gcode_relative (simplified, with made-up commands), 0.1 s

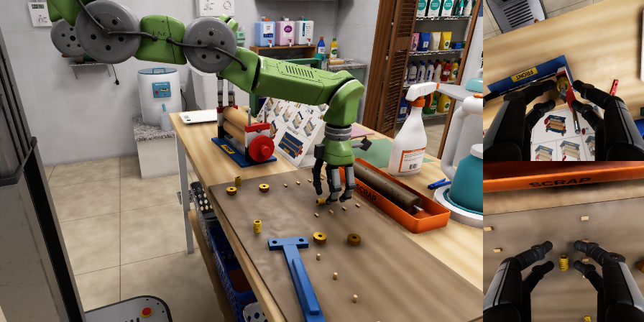R 620 -299 37, 0 0 -100, -12 -99 0, 32, tips 19 -24 147, 18 24 147, -18 24 147, -18 -24 147. L 543 257 155, -3 1 -100, 34 94 0, 27, tips 18 22 147, 18 -21 146, -18 -21 146, -18 21 147. Base. Camera 147 -877 443, 34 85 -40, 93 -38 -1

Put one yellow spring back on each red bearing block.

T1 G91 G1 X-0.1 Y-0.3 Z-4.4
